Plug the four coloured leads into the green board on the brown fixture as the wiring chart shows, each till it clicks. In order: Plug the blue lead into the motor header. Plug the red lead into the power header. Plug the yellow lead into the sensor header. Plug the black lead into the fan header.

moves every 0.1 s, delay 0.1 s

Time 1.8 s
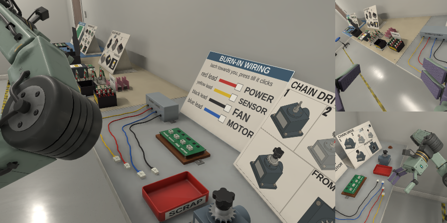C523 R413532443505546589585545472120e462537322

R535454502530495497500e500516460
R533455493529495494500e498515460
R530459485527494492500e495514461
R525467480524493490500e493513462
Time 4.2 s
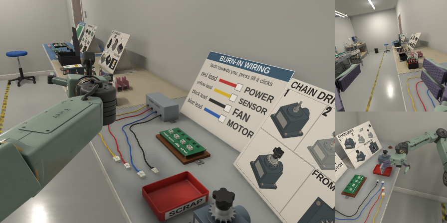C523 R438546417455501589588517544120e444543274

Re514533498
Re515537500
Re514537502
Re513536504
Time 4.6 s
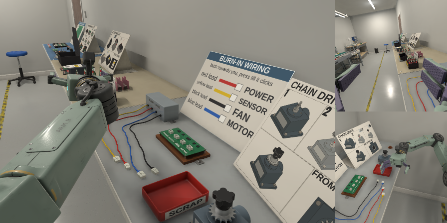C523 R438546417455501589588517544120e449554274

Re512536506
Re511535507
Re511537510
Re510535511
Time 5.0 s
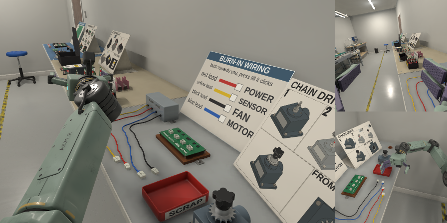C523 R439546417455501590588517544120e454569276

hold
hold
R499499500
hold
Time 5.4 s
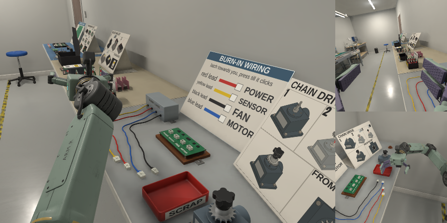C523 R438546417455501589588517544120e457578278

R501500500500500500460
R505501497499500500460
R509501494498501498460
R516501488491504490460
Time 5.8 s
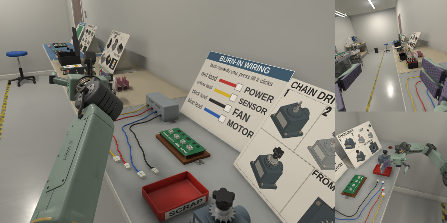C523 R439546417455502589588517544116e456578278

R522501484484507480460e504500506
R524501483478508474460e518516526
R528504484474510471460
R527505484471509469460
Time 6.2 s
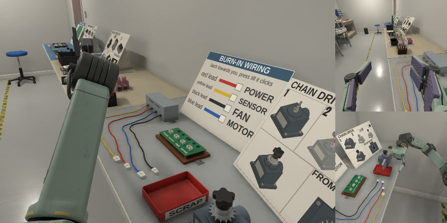C523 R448546410468534589594501533079e458577280

R521505483470506469460
R523507485469503470462
R524509486468502472500e489438523
R522509486467501474500e502459537
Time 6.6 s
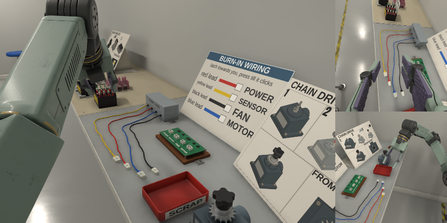C523 R458549403498575567591474532042e454550282

R522509487466500475500e511475547
R522509489468500478500e506474543
R520509489471500482500
R518508489479500488500
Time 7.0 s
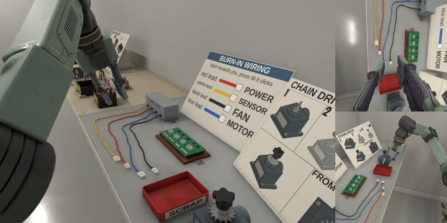C523 R467553398525593528581464546027e456537298

R516507490488499493500
R511505493495499497500
R506502496498500499500
R502501499
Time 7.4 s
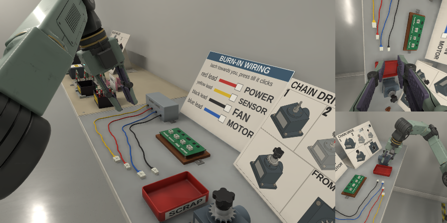C523 R472555394533593513578465552027e454531302

hold
hold
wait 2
R500503500e500504500
R500509500e500510500
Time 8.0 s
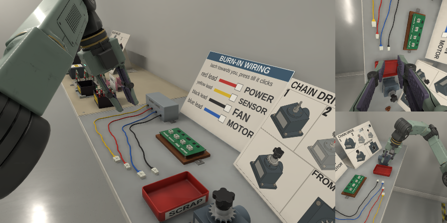C523 R473555394533593513578465552027e454531302

R500517500e500517500
R500523500e500522499
R500527500e501524499
R500526500e501524499
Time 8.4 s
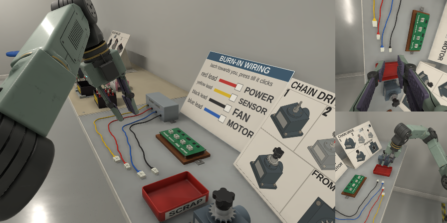C523 R473563394533593513578465552027e454537302

R500525500e501524499
R500523500e500522499
R500521500e500521500
R500520500e500521500
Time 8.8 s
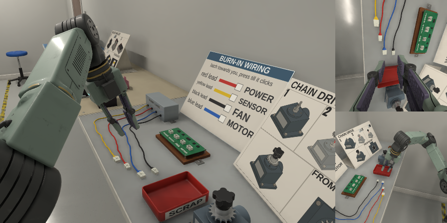C523 R473573394533593513578465552027e454547301

R499521500e500522500
R500521500e500522500
R500521500e500521500
R500520500e500520500
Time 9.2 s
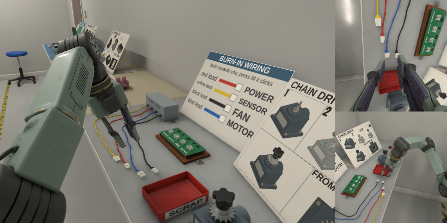C523 R473582394533593513578465552027e454555302

R500520500e500520500
R500520500e499520500
R500518500e499521500
R500514500e499518501
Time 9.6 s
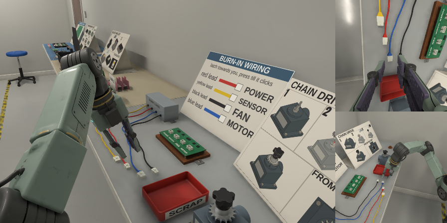C523 R472590394533593513578465552027e454564302

hold
hold
hold
hold
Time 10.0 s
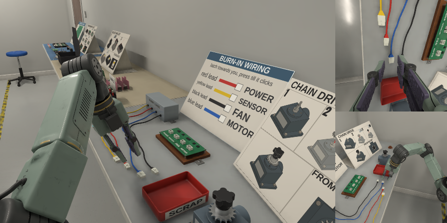C523 R472592394533593513578465552027e454568302

hold
R504504503498500503500
R508508505495500507500
R511512507490500513500
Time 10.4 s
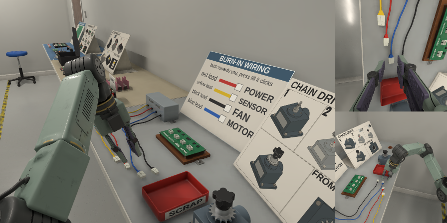C523 R473593395531595511579468553027e454568303

R511514507487500518500
R509519507488500517500
R507525505491500513500
R504525503495500506500
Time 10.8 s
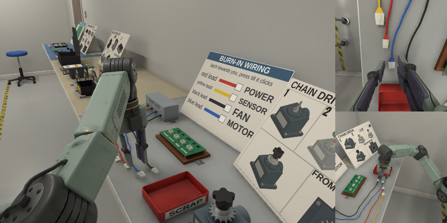C523 R478600398508600496583496556027e459570315

R502520501
R500513500
R500507499
hold
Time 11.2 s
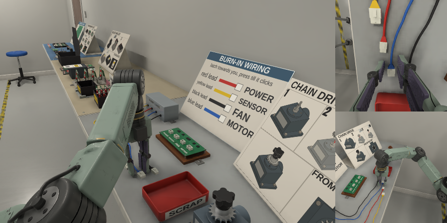C523 R478607398505600493583500556027e461573317

R500501500500500500473
hold
hold
hold
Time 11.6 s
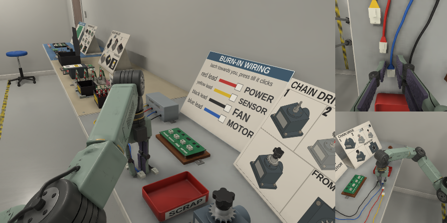C523 R478608398505600493583500556018e461574317

hold
hold
hold
hold
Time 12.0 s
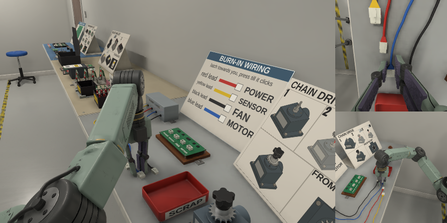C523 R478608398505600493583500556016e461574317

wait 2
R501495500
R502488501501501500500
R506476505507505498500
R511467508515511496500
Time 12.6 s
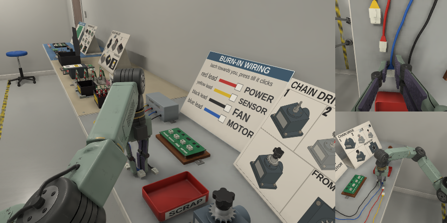C523 R479605398505600493583500555015e461573318

R515468510523517494500
R517475511529521493500e497508466
R519482511531523492500e504525465
R520485511532524492500e504530465
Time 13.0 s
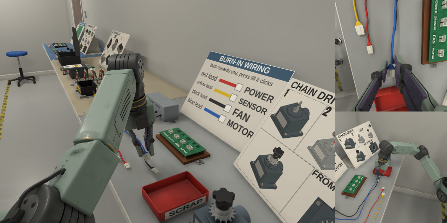C523 R484593402514597520592480533015e459572309

R521488511532524492500e500526465
R521489511532524492500e497522466
R521493512532524492500e497522470
R521496512533525491500e498523476
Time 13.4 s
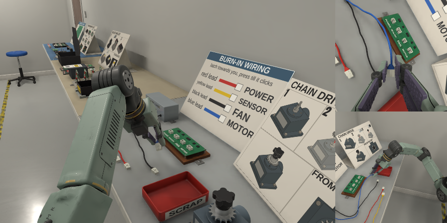C523 R493588406538577551592464487015e459582296

R521499512533525491500
R521502511533525491500
R520505511533524491500e507521501
R518507511532523491500
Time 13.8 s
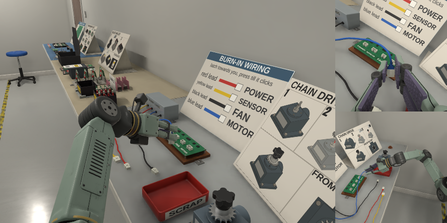C523 R502587411566544561575470441015e459591289

R517508512529521492500
R518511513525519494500
R517512512516513496500
R515511510507506498500
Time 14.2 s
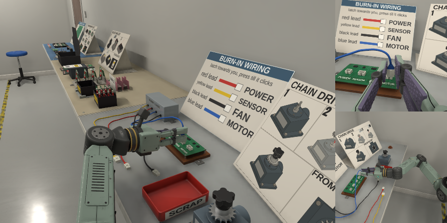C523 R510590416586513550551494414015e466604298

R511507506502502499500
R506504503
hold
hold
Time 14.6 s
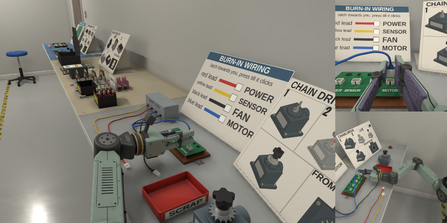C523 R514593419589507545546499411015e468608303

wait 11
R500502501
R500503501
R500504501
R500505500e500501499
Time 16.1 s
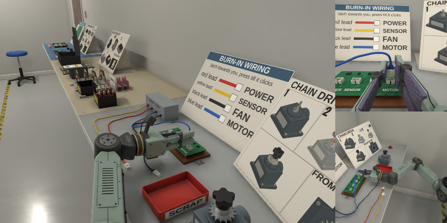C523 R514594419589508545546499411015e468609303

R500505500e500501499
R500505500e500502499
R500505500e500503500
R500505500e500503500
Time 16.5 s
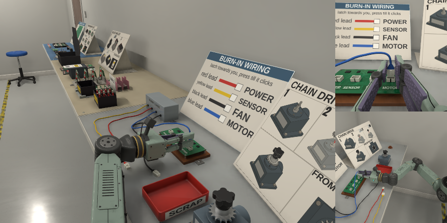C523 R514595419589508545546499411015e468609303

R500506500500500501500e500502500
R501507501e500501499
R501508501499500502500
R501509501498500503500
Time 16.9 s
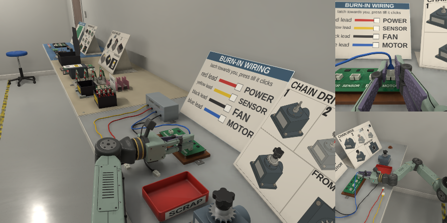C523 R514597419589507545546499411015e468610303

R501510501
R501511501498500503500
R501511501499500502500
R500508500500500500500e499497496
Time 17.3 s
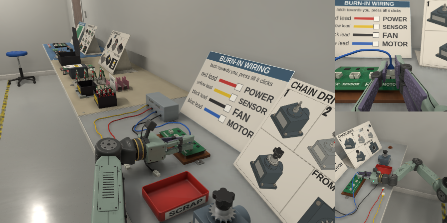C523 R514598419589509545546499411015e468610303

R500506500500500500500e499494497
R500503500500500500500e498489497
R500501500
R500499500
